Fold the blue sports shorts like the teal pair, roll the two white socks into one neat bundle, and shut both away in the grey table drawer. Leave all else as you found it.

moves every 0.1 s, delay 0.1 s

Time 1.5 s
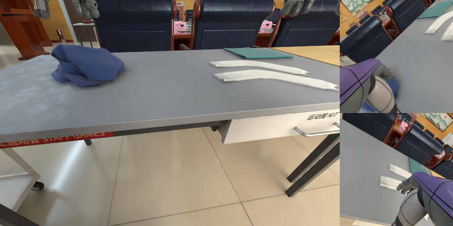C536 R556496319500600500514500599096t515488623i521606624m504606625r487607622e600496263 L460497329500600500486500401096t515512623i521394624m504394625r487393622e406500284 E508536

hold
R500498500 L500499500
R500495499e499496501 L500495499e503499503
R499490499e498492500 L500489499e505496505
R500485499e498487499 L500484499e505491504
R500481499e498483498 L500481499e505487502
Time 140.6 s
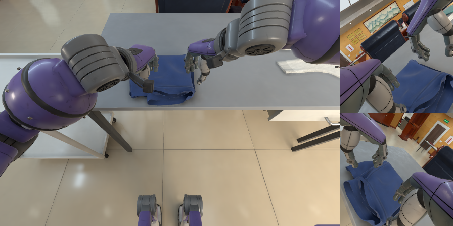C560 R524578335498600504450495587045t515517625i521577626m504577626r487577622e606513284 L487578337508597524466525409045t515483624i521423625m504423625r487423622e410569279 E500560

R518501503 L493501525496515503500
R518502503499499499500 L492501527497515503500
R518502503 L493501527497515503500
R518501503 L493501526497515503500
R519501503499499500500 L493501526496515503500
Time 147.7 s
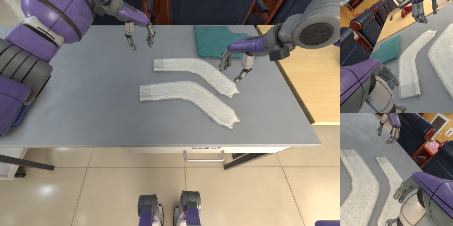C560 R552580339500600500446500584046t515516624i521577626m504577626r487577622e619516268 L476580377500600500407500463046t515484624i521422625m504422625r487422622e430546303 E500560

B503488500
B502490500
B502492500
B501495500
B501497500
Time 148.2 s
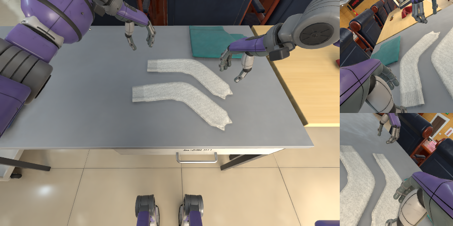C560 R552580339500600500446500584046t515516624i521577626m504577626r487577622e618516268 L476580377500600500407500463046t515484624i521422625m504422625r487422622e430546303 E500560

hold
hold
hold
R501504500 L501504500
R503509501501500501500 L503509500500501499500
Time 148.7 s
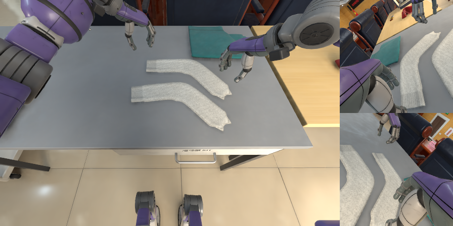C560 R553581339500600500446500584046t515516624i521577626m504577626r487577622e619516268 L477581377500600500407500463046t515484624i521422625m504422625r487422622e430546303 E500560

R505515502502500501500 L504516501501503498500
R505520502502499501500 L505520501502503497500
R505522501503499502500 L505522501501503497500
R504523501 L504523501501503497500
R503522500502500501500 L503521500501503497500
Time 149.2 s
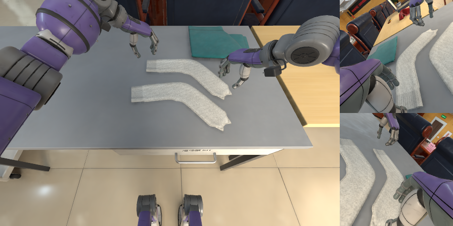C560 R555591340497600504446495584046t515516624i521577626m504577626r487577622e619521267 L479591377505600502405505468046t515484624i521422625m504422625r487422622e432551302 E500560

R501523500502499501500 L501523500501503498500
R500523500 L500523500
R500522500 L500522500
R500518500 L500518500
R500512500 L500512500
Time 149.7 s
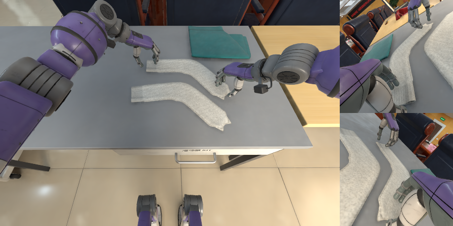C560 R555603340496600505445494583046t515516624i521577626m504577626r487577622e619526269 L479603377507600502405507471046t515484624i521422625m504422625r487422622e436555301 E500560

L500506500
R500502500
Re499497502
hold
hold
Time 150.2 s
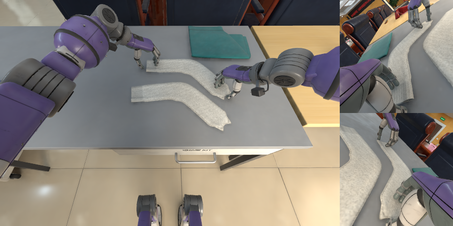C560 R555604340497600506445494583047t515516624i521577626m504577626r487577622e618526270 L480604378507600502405507471047t515484624i521422625m504422625r487422622e436555302 E500560

hold
R500502501t500503500i500496499m500497499r500497500 L500502500t500497500i500502500m500503500r500503500
R500502502t500506500i500493500m500495500r500495500 L501502500t500494500i500505500m500505500r500505500
R499502502t500506500i500494500m500495500r500495500 L502502501m500505500r500505500
R499502502i500495500m500496500r500494500 L503502501i500505500m500505500r500505500
R499502502t500505500i500494500m500495500r500494500 L503502501t500495500i500504500m500505500r500505500
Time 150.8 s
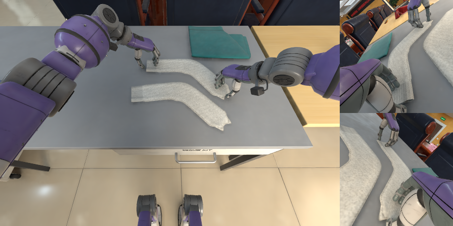C560 R555604341497600505445494583038t515519624i521570626m504572625r487572622e618525271 L480604378506600502405507470038t515480624i521428625m504428625r487428622e437555302 E500560

R499502502i500494500m500495500r500494500 L503502501i500504500m500505500r500505500
R499502503t500505500i500494500m500495500r500494500 L503502501t500495500i500504500m500505500r500505500
Rt500505500i500494500m500495500r500494500 L503502501t500495500i500504500m500505500r500505500
R499502502t500506500i500494500m500495500r500494500 L503503501t500494500i500504500m500505500r500505500
R499503502t500506500i500494500m500495500r500494500 L503503501t500494500i500504500m500505500r500505500
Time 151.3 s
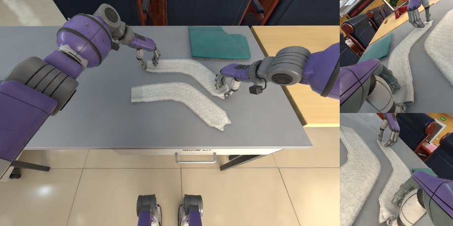C560 R554604342497600505445494583025t515523625i521561626m504564625r487562622e617526272 L481604378506600502405507470026t515476625i521434625m504436625r487436622e438555302 E500560

R499503503t500507500i500493500m500495500r500494500 L503503501t500493500i500505500m500505500r500505500
R499503503t500507500i500493500m500495500r500494500 L503503501t500493499i500505500m500505500r500505500
R499503503t500508500i500493500m500495500r500494500 L503503501t500493499i500505500m500505500r500505500
Rt500508500i500493499m500495500r500494500 L503503501t500493500i500505500m500505500r500505500
R500503502t500508499i500493498m500495500r500494500 L503502501t500495500i500505500m500505500r500505500
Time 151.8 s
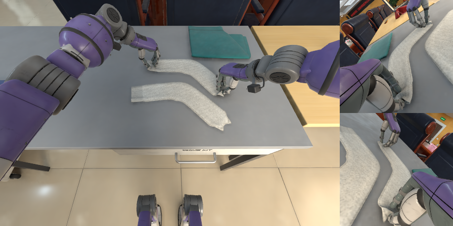C560 R553604343497600505445494583009t515530625i521552626m504556626r487553622e617526273 L483604379506600502405507471011t515468624i521441625m504444626r487443622e439555303 E500560

R499503502t500509499m500495500r500494499 L502502501t500495500i500505500m500505500r500505500
Rt500508499m500495500 Lt500493500i500505500m500505500r500506500
Rm500494500 Li500506500m500506500r500506500
Rt501508499m500495499 Lt500493499i500506499m500506499r500505500
Rt500509499 Lt500491499i500507498m500505499
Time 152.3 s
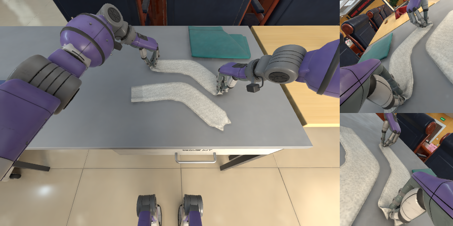C560 R553604343496600506445493583000t515536625i521550625m504549626r487547621e616526273 L483604379507600502405507471000t515463625i521448626m504451626r487452622e440555303 E500560

Rt501512496i499495498m500497498 Lt500492499i500504499m500501499
Rt503529487i498484493m500492495 L500503500t502479492i499512495m500506496
R501503501t506543476i497475487m501487493 Lt504463481i497522490m501512494
Rt507546472i497472485m502486492 Lt507452470i496530484m502515491
hold
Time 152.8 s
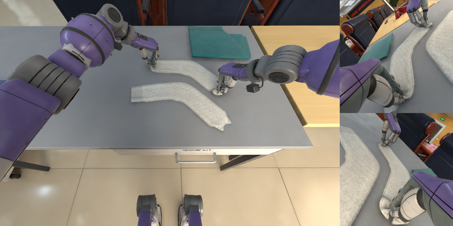C560 R553604343496600506445493583000t514540624i521550625m503548625r487547621e616526273 L483604379507600502405507471000t514452622i522451625m504455624r487453622e440555303 E500560

Rm502485492 Lt507464475m502511493
Lt507465476
hold
Ri496473484
hold
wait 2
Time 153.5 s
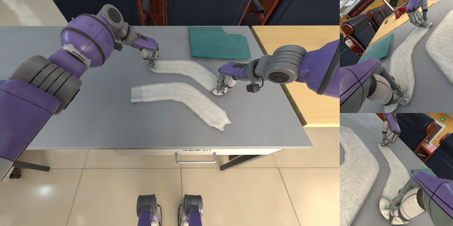C560 R553604344497600506445493583000t514540624i522549625m504548626r487547621e616526273 L483604379507600502405507471000t514450622i522452625m503455624r487453622e440555303 E500560

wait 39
R500499499 L500498500
R499495498 L499494498
R499489496 L498488496
R499484494 L498484493500499500500
R498483493 L498483490
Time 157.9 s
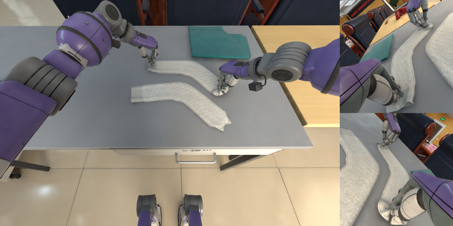C560 R553599341497600506445493583000t514541624i522549625m504549626r487547621e618524271 L483599376506600503405507470000t514450622i522452625m503455624r487453622e435555301 E500560

R497485491500499500500 L496485489500499500500
R497486489 L495487487t501507503i500498501m500495502r500496500e480501492
R497488488500498500500 L496489485t500507502i500497501e480501492
R497491487 L496491484499499499500t500507501i500498501m500495502
R497494486 L495494484499498499500
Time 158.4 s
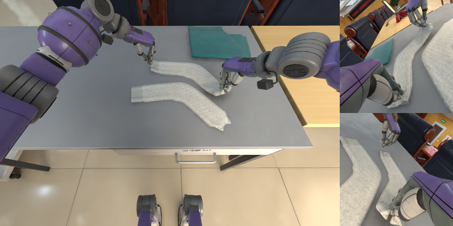C560 R551592335496600506443493582000t514541624i522549625m504549626r487547621e620522266 L480593368507600502406507468000t514453622i523447626m504453624r487449622e425557297 E500560

R497497486500499500500 L495497483t499498498i500505498m500498500
R496501486500498500500 L495500482500499500500t499500499i500503499m499497501
R496503485 L495502482t499501500
R496503485500499500500 L494503482500499500500i499501500m499497502
R496503485500499500500 L495504483
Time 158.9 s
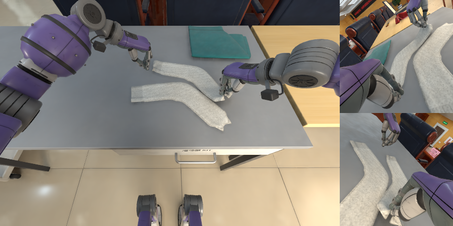C560 R549593328496600506441493581000t514541624i522549625m504549626r487547621e622524262 L478593359507600503406507466000t514453621i523448626m503453624r487449622e416560290 E500560

R496504486499498500500 L495505482499499500500t499502500
R496505486 L495505482499498500500i500502499
R496506486500499501500 L495505483t498502500
R496506485 L495506483500499500500m499496502
R497507486500499500500 L495508483500499500500i500501500
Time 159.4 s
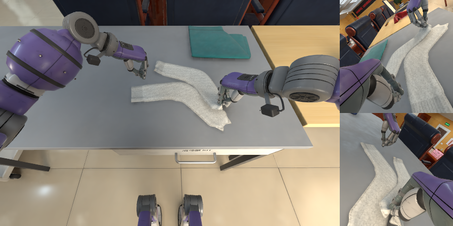C560 R547596320495600506440493579000t514541624i522549625m504549626r487547621e624526258 L475596350506600503407507464000t514454621i524448626m503453624r487449622e408563282 E500560

R497509487500498500500 L495509484
R496510487e500501499 L495509485500499500500
R496509487500499500500 L496509484
R497508487 L496509484499499500500m500499500
R498508489499499500500 L496507487499499500500
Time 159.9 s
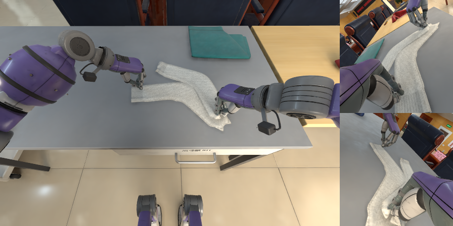C560 R545601312495600506438493578000t514541624i522549625m504549626r487547621e624528257 L472601341506600503408507462000t513455621i524449626m502450626r487449622e403565275 E500560

R498505493500499500500 L498505492
L499503496
Li499501500
Lm500501500
hold
L500499501i500501500
L500495502500499500500t499507502i501495502m500494501r500493501
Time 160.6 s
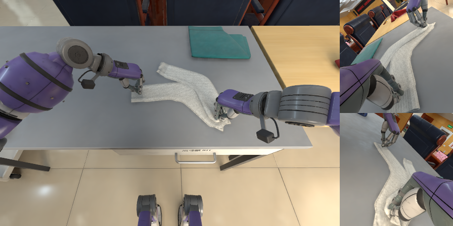C560 R545602311495600506437493578000t514541624i522549625m504549626r487547621e624528256 L472602339506600502408507461000t513455621i523449626m502450626r487449622e401566273 E500560

L501489503500498500500t499521503i501483502m500481501r500485501
L503482504501496500500t499529502i501476502m500475501r500475500
L506479507500495500500t500523500i499478500m501483499
L509483511500492500500t501512499i498487498m501489498r501488499
L511492514500489500500i498495498m501495499
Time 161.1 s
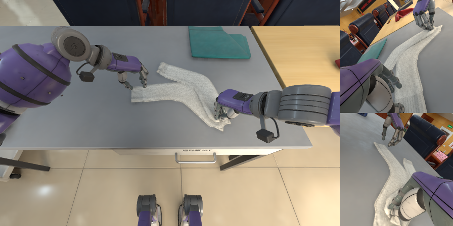C560 R545602311495600506437493578000t514541624i522549625m504549626r487547621e624528256 L473594342506600503411507455042t512483624i523425628m503426626r487425622e403564277 E500560

L514497516500488500500t502501501e511500512
L516500518500487500500
L519500518500488500500i499500500
L519500519500488500500
L520500519500488500500t501499500
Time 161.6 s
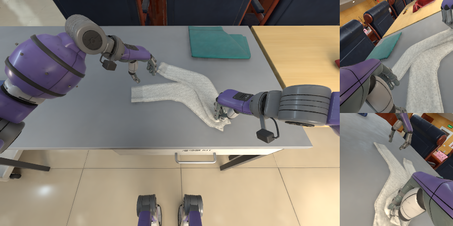C560 R545602311495600506437493578000t514541624i522549625m504549626r487547621e624528256 L482593351505600504424506436048t514485624i522422626m503422626r488422622e412565284 E500560

L520501519500489500500i500501499
L519500519500489501500
L519500518500488501500
L518500517501487500500
L516502515500487500500
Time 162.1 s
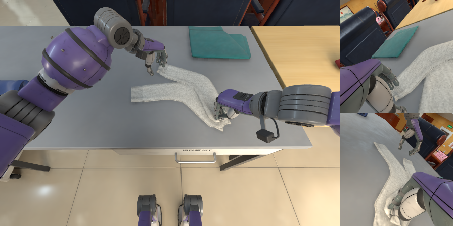C560 R545602311495600506437493578000t514541624i522549625m504549626r487547621e624528256 L493593361503600504440505420047t515484624i521423625m503422626r488422622e425566292 E500560

L513506512500488500500
L510511509500490500500
L506518506500493500500
L504523504501495500500
L502521502501497500500
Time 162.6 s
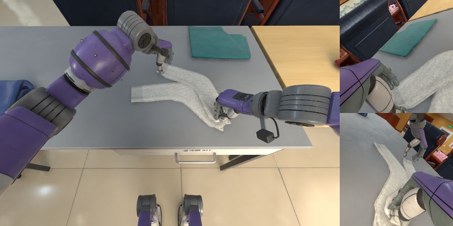C560 R545602311495600506437493578000t514541624i522549625m504549626r487547621e624528256 L498599367503600504456505410047t515484624i521423625m503422626r488422622e432569293 E500560

L501515501
L501507500500499500500
hold
hold
hold
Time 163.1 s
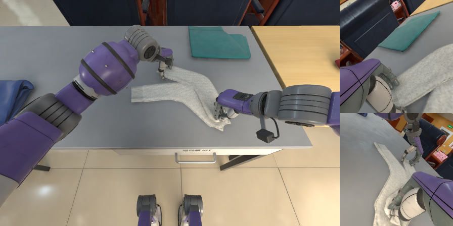C560 R545602311495600506437493578000t514541624i522549625m504549626r487547621e624528256 L499604367503600505458505409046t514484624i521423625m503422626r488422622e433571292 E500560

L500500501t501495500i500504500m501506499r500505500
hold
L501500502i500504500m500506499r500505500
Lt500496500i500504500m500505500r500506500
L500501501i500504500r500506500
L500501501t500497500i500504500m500504500r500506500
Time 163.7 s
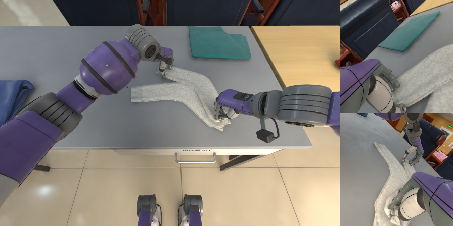C560 R545602311495600506437493578000t514541624i522549625m504549626r487547621e624528256 L499604368503600505458505409033t515478624i521429625m504431625r488431622e434570292 E500560

L501501502t500496500i500504500m500504500r500506500
Li500504500m500504500r500506500
Lt500496500i500504500m500504500r500506500
L500501501t500495500i500504500m500504500r500506500
L500501502t500495500i500504500m500504500r500506500
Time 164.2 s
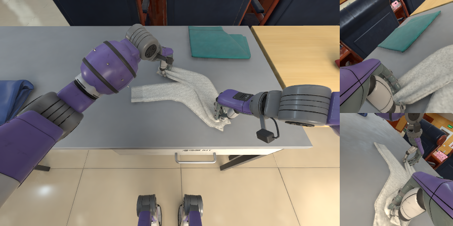C560 R545602311495600506437493578000t514541624i522549625m504549626r487547621e624528256 L499604368502600505458505409023t515474624i521435625m504437625r488440622e435570293 E500560

L501501502t500495500i500504500m500504500r500506500
Lt500495500i500504500m500505500r500506500
L500501501t500495500i500504500m500505500r500506499
L500501502t500494500i500504500m500505500r500506499
L501501502t499494500i500505500m500505500r500505500
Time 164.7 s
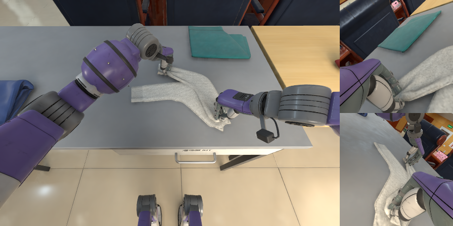C560 R545602311495600506437493578000t514541624i522549625m504549626r487547621e624528256 L500604369502600505458505409010t516467625i521441625m504444625r488450621e435570293 E500560

Lt499494500i500505500m500505500
Lt500494500i500505500m500505500
Lt500493499i500506500m500505500
Lt500491499i500506500m500505500
Lt500491499i500507499m500505500
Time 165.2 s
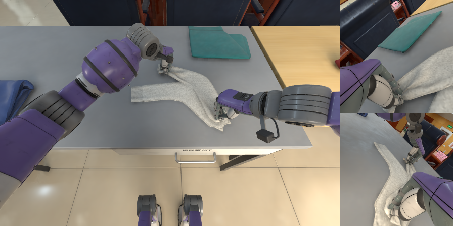C560 R545602311495600506437493578000t514541624i522549625m504549626r487547621e624528256 L500604369503600505458506409000t515462625i521447626m504449626r488453622e435570293 E500560

Lt501489497i499507498m500504498
Lt503470487i498517493m501509495
Lt506456475i496526487m502514492
Lt507451470i498529484m502516491
L499500499
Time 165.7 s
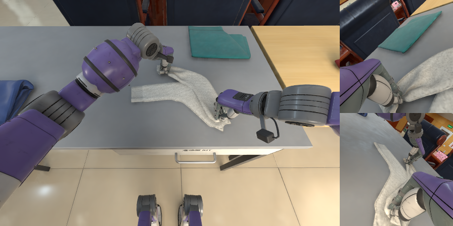C560 R545602311495600506437493578000t514541624i522549625m504549626r487547621e624528256 L500604369503600505458506409000t513454623i521452625m504455624r488453622e435570293 E500560

L498497498t509460473i497526485m502511493
L497493498t509461475
L496490497
L496488497e492494502
L496489497
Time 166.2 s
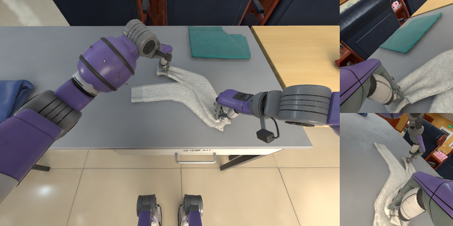C560 R545602311495600506437493578000t514541624i522549625m504549626r487547621e624528256 L498600368503600505459506409000t513452623i521453625m504454624r488453622e433568293 E500560

L497492498
L498495499
Lt502505502i500497501m500495501r500496500
L500499500
Lt502504501
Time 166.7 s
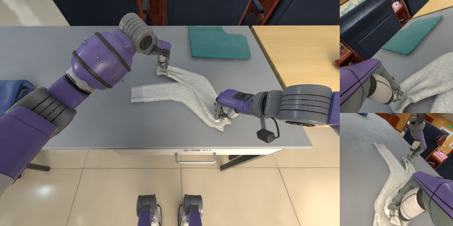C560 R545602311495600506437493578000t514541624i522549625m504549626r487547621e624528256 L497598367503600505458505409000t514454624i522448626m504452625r488450622e432567293 E500560

Lt501499499i499504498m500499500
Lt501495498i499506498
Lt502490496i499508497m500501500
Lt501493497i499507498
Lt500501500i499503499m500498501
Lt500504500i499501499m499497501
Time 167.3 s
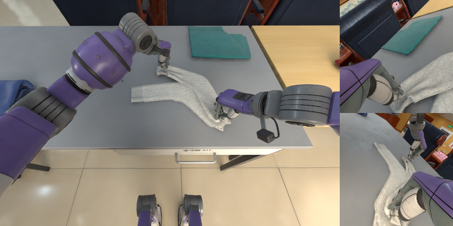C560 R545602311495600506437493578000t514541624i522549625m504549626r487547621e624528256 L497598367503600505458505409000t514453623i522448626m504452625r488449622e432567293 E500560

Lt500504500
hold
Lt501499499i501499500
Lt502497499m500501500
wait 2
Lt501508501i502487503m499492501r499490502
L500499501500499501500t501528502i502470504m500472503r499476502
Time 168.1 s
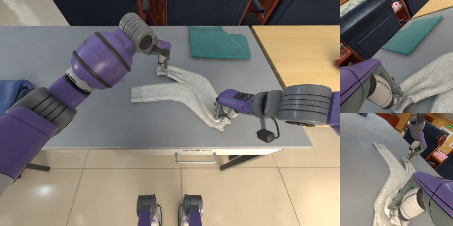C560 R545602311495600506437493578000t514541624i522549625m504549626r487547621e624528256 L497598367503600505458505409000t512459623i522450625m502448626r488447622e432567293 E500560

L500499501499498501500t501540501i502457502m499464501r500467500
L500500501499498500500t501533499i501466499m501475499
L499500502499498500500i498479497m502484497
Lt501506499i498487497r500490499
L500499501500499500500i498491497
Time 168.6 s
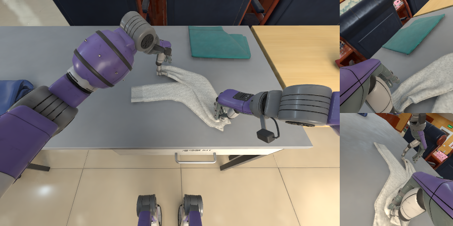C560 R545602311495600506437493578000t514541624i522549625m504549626r487547621e624528256 L497597368502600503461504408072t514499624i523412629m503411626r488414623e433567294 E500560

L500499501500498500500i500493497
L500499501499498501500r500499499
L500500501t500499500i500498498
L500500501499499500500i499503499
L500500501499498500500
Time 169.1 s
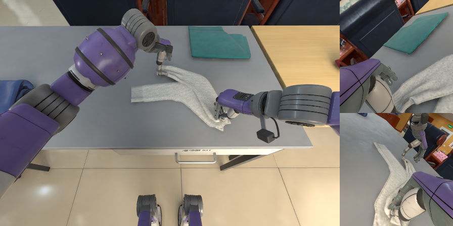C560 R545602311495600506437493578000t514541624i522549625m504549626r487547621e624528256 L497597369501600502464502407076t515499624i521406626m504409626r487408621e434566295 E500560

L500499502
L500499502500498500500
L500499501500498500500
L500500501499498500500
hold
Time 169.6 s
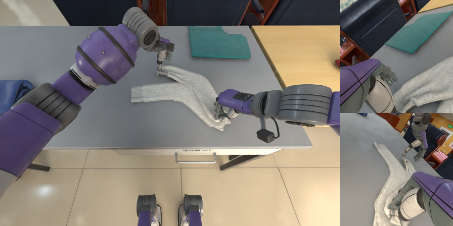C560 R545602311495600506437493578000t514541624i522549625m504549626r487547621e624528256 L497597369501600502467502406075t515498624i521409626m504409626r487408621e435566296 E500560

L500500501499499501500
L500499501499498501500
L500500501
L500503501
L500507501
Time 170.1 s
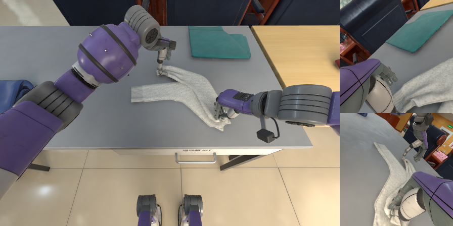C560 R545602311495600506437493578000t514541624i522549625m504549626r487547621e624528256 L497597370500600500469500405075t515498624i521409626m504409626r487408621e436566296 E500560

L500510500
L500511500
L500511500
L500510500
L500508500
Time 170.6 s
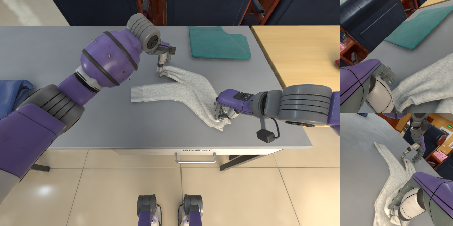C560 R545602311495600506437493578000t514541624i522549625m504549626r487547621e624528256 L497603370500600500469500405075t515498624i521409626m504409626r487408621e436568295 E500560

L500506500
L500504500
hold
hold
Lt500495501i500502500m500503500r500503500
Lt500493501i500504500m500505500r500506500
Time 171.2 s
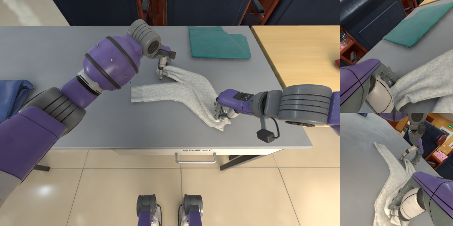C560 R545602311495600506437493578000t514541624i522549625m504549626r487547621e624528256 L497604370500600500469500405074t515498624i521409626m504409626r487408621e437569294 E500560

Li500504500
Lt500496500i500504500m500505500r500505500
Li500504500m500505500r500505500
Lt500497500i500504500m500505500r500505500
Lt500497500i500504500m500505500r500505500
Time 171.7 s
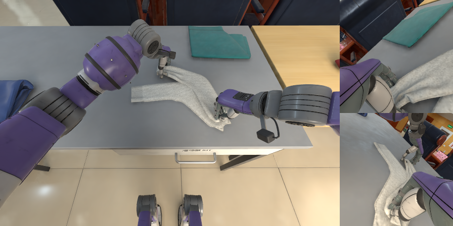C560 R545602311495600506437493578000t514541624i522549625m504549626r487547621e624528256 L497604370500600500469500405059t515490625i521416626m504417626r487418621e436569294 E500560

Lt500496500i500504500m500505500r500505500
Li500505500m500505500r500505500
Lt500496500i500505500m500506500r500505500
Lt500496500i500505500m500506500r500505500
Lt500496500i500505500m500506500r500505500
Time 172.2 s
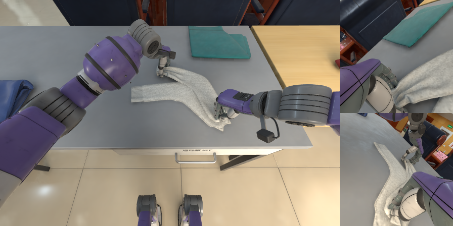C560 R545602311495600506437493578000t514541624i522549625m504549626r487547621e624528256 L497604370500600500469500405046t515485625i521423626m504425626r487425621e436569294 E500560

Lt500496500i500505500m500506500r500505500
Lt500495500i500506500m500506500r500505500
Lt500495500i500506500m500506500r500505500
Lt500495500i500506500m500506500r500505500
Lt500495500i500506500m500506500r500504500
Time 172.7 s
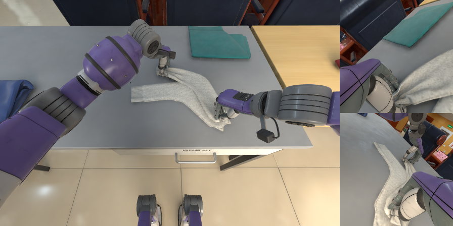C560 R545602311495600506437493578000t514541624i522549625m504549626r487547621e624528256 L497604370500600500469500405032t515479625i521431626m504434626r487433621e436569294 E500560

Lt500494500i500506500m500506500r500505500
Lt500494500i500506500m500506500r500504500
Lt500494500i500506500m500506500r500505500
Lt500494500i500507500m500506500r500505500
Lt500494500i500507500m500506500r500505500
